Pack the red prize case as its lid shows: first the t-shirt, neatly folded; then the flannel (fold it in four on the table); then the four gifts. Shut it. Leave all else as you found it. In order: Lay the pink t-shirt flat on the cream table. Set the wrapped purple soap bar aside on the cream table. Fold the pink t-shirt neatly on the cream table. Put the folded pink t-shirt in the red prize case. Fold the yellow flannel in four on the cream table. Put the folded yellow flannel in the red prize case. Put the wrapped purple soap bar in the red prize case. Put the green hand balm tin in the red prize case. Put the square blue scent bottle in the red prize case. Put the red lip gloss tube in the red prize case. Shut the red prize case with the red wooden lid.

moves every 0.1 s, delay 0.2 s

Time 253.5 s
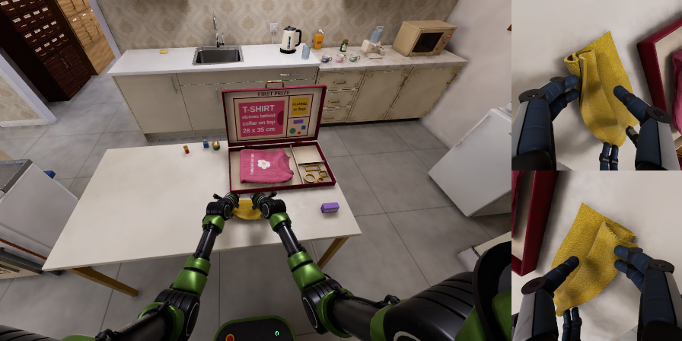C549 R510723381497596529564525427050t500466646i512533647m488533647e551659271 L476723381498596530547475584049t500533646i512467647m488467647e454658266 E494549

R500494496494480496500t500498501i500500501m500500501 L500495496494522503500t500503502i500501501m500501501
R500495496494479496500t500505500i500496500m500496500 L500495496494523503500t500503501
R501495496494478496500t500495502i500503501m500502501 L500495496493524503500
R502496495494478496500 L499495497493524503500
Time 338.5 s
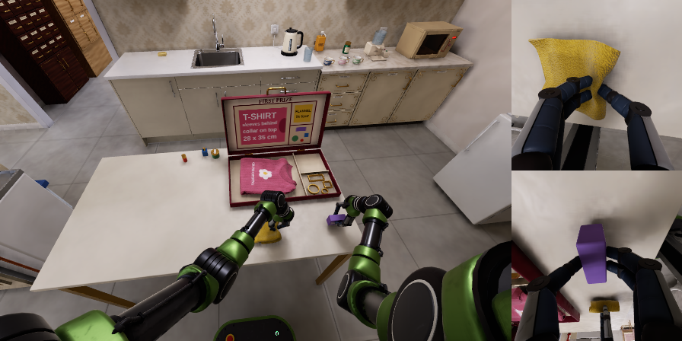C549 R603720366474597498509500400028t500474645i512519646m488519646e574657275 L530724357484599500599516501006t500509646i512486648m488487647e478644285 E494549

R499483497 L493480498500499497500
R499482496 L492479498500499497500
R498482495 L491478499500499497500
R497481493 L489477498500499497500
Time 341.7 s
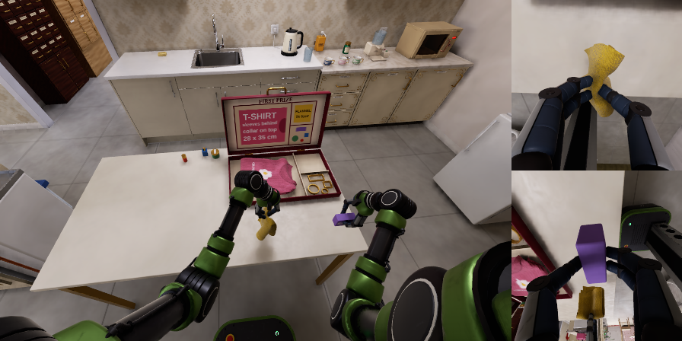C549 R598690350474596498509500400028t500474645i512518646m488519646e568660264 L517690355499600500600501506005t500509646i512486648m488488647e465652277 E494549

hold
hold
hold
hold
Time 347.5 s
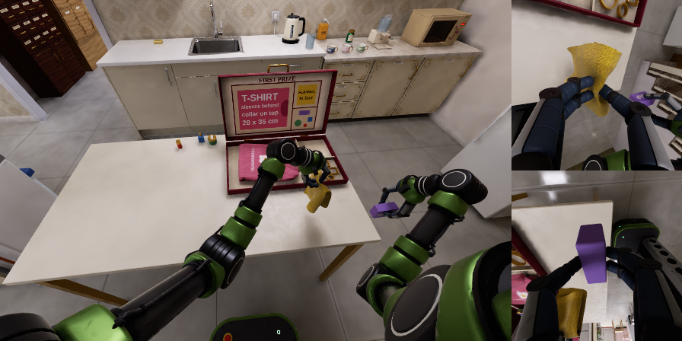C549 R625664346475597496515500401028t500474645i512518646m488519646e588652278 L564650368542590507590457513005t500510646i512487647m488488646e482637292 E494549

R509500496 L530498507502498492500
R509500496500499500500 L531497507501498492500
R508501495500499500500 L531498507501498493500
R507501495 L529498507501499494500
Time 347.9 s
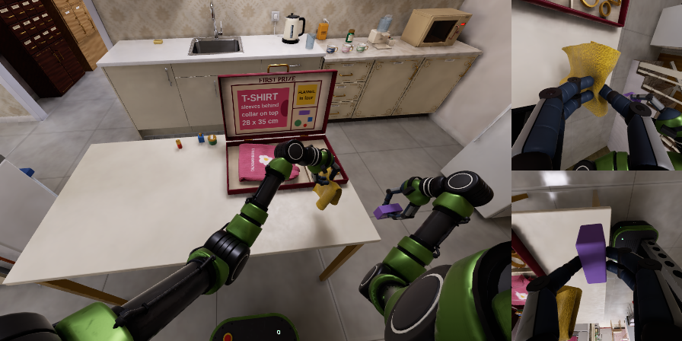C549 R629665345475597496516500401028t500474645i512518646m488519646e590652278 L574650370549587508586450513005t500510646i512488647m488489646e485634294 E494549

L521498505501499496500
R502499497 L512499502
hold
hold
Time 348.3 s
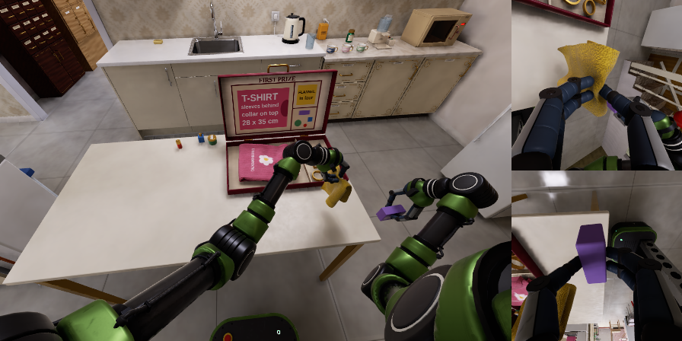C549 R631666344475597496517500401028t500474645i512518646m488519646e591651278 L583649373555583509582445514005t500510646i512488647m488489646e489630296 E494549

hold
hold
hold
B502499500
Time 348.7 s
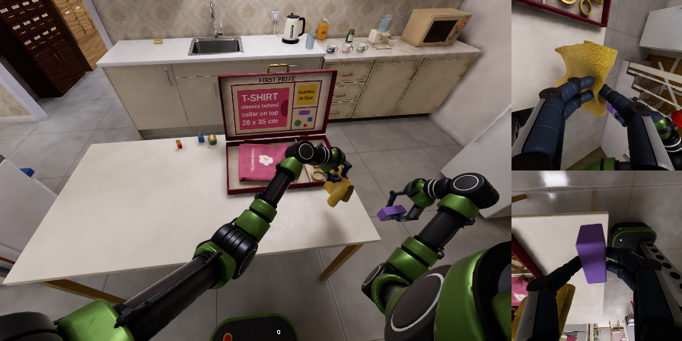C549 R632666344475597496517500401028t500474645i512518646m488519646e591651278 L585649373555583510581444514005t500510646i512488647m488489646e490630296 E494549

B508497499
B516494498
B525490498
B532487497
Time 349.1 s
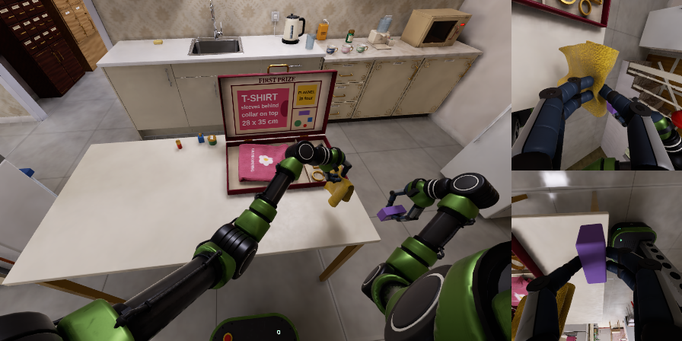C549 R632665344475597496517500401028t500474645i512518646m488519646e591651279 L585649374555583510581444514005t500510646i512488647m488489646e490630297 E494549

B539484497
B545482496
B551479495
B555478494
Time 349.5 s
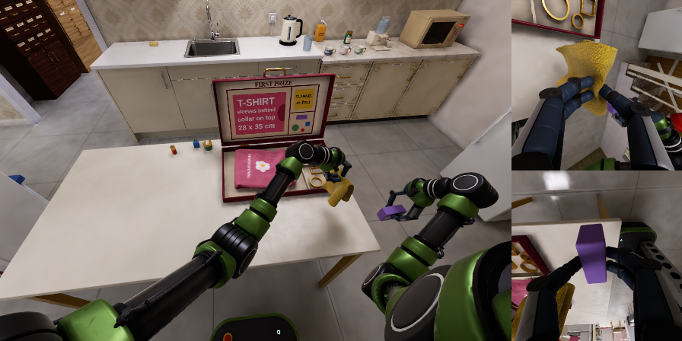C549 R632666344475597496517500401028t500474645i512518646m488519646e591651279 L585650374555583510582444514005t500510646i512488647m488489646e490629297 E494549

B558476494
B560476495
B560475495
B560476494
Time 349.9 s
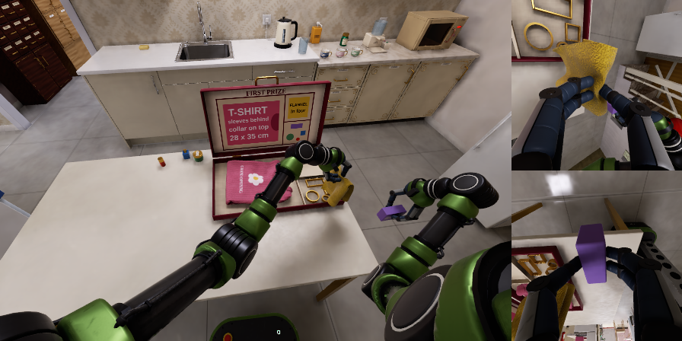C549 R632666344475597496517500401028t500474645i512518646m488519646e591651278 L585649374555583510581444514005t500510646i512488647m488489646e490629296 E494549

B558476494
B556477495
B552479496
L499498498 B547481496
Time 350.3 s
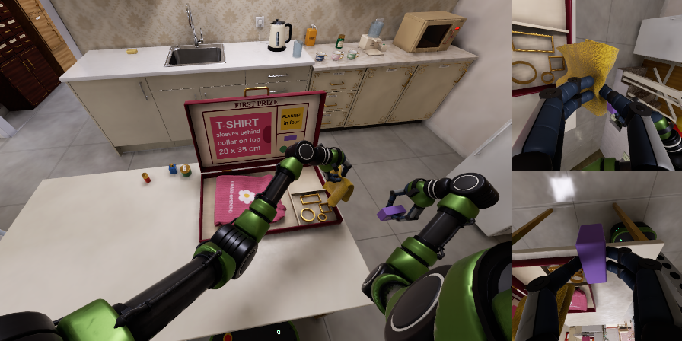C549 R632666344475597495517500401028t500474645i512518646m488519646e591651277 L585649373555583510582444514005t500510646i512488647m488489646e490630296 E494549

B541483496
B534486496
B527489497
B519493498
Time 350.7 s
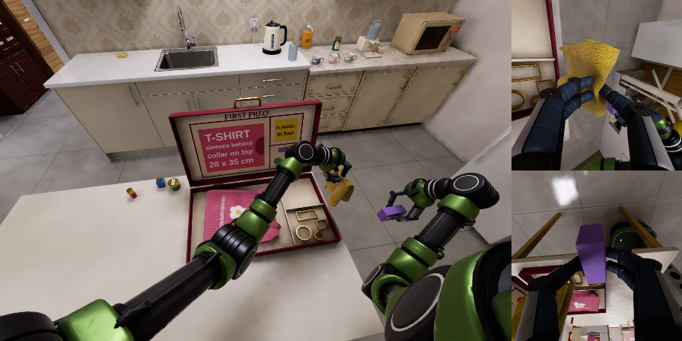C549 R631666343475597495517500401028t500474645i512518646m488519646e591651278 L585650373555583510582444514005t500510646i512488647m488489646e490630296 E494549

B511496499
hold
hold
hold
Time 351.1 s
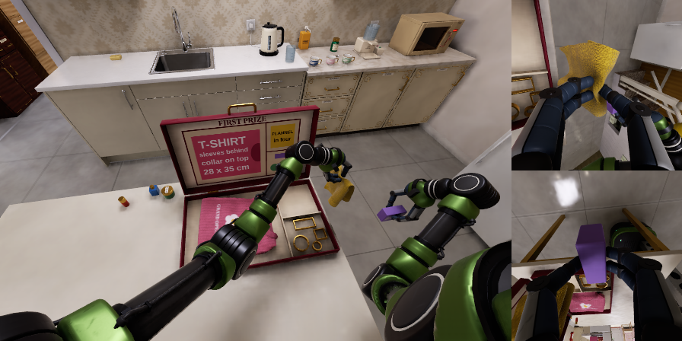C549 R631666343475597495517500401028t500474645i512518646m488519646e590651276 L585650372555583510582444514005t500510646i512488647m488489646e489630294 E494549

hold
R500500501
hold
hold
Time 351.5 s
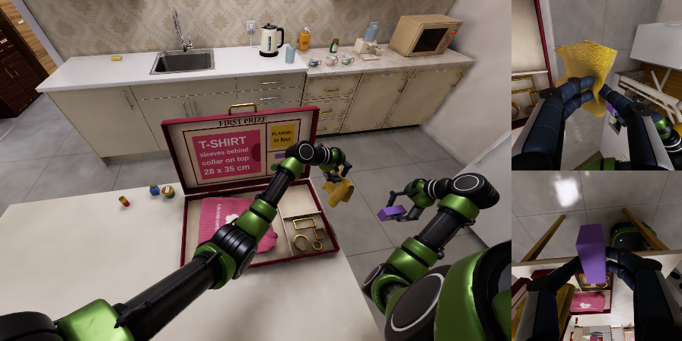C549 R632665344475597496517500401028t500474645i512518646m488519646e591651278 L585649373555583510581444514005t500510646i512488647m488489646e490629296 E494549

hold
hold
Rt500507499i500492497m500495499
hold
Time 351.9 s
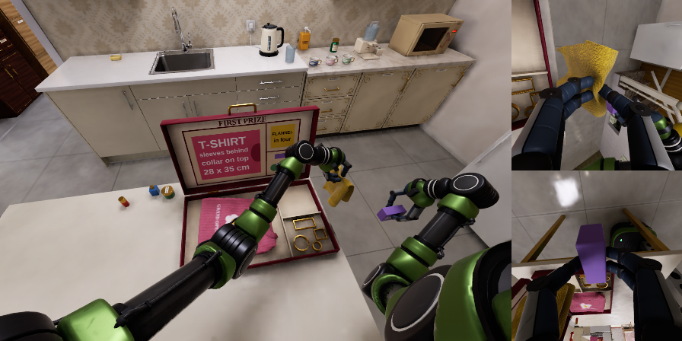C549 R632666344475597495517500401028t500474645i512518646m488519646e591651278 L585649373555583510581444514005t500510646i512488647m488489646e490629296 E494549

hold
hold
hold
hold
